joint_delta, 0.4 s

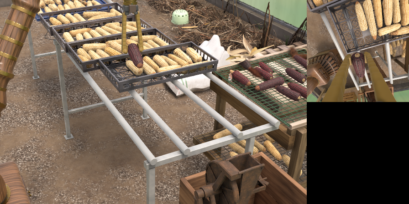R joints -27 32 77 -8 78 -51, 845 381 1052, -5 -17 -98, 99 -16 -2, 55. Camera 63 -1459 1923, 38 77 -51, 90 -44 0

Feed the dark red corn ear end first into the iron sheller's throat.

R585445563567447468491
